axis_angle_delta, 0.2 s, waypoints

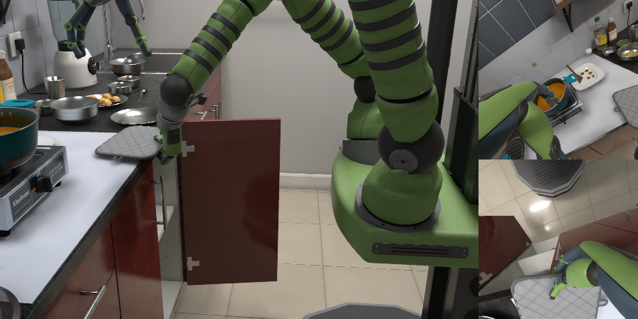R 642 -95 893, 56 -75 -34, -21 27 -94, 7, tips 14 31 146, 23 52 144, 7 54 144. L 648 174 1181, 0 0 -100, -100 0 0, 118, tips 15 27 141, 23 -110 144, 6 -110 144. Camera 283 1194 1363, 10 -92 -37, -99 -11 -1

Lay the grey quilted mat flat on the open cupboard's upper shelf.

right position: -1.9 -1.7 0.5; rotation: 0.64 0.53 0.55 2.7; gripper: 0.0; thumb: 0.3 2.0 -0.2; index: -0.2 -1.3 -0.6; middle: -0.1 -0.9 -0.4
left position: 0.0 0.0 0.0; rotation: 0.66 -0.73 0.17 0.1
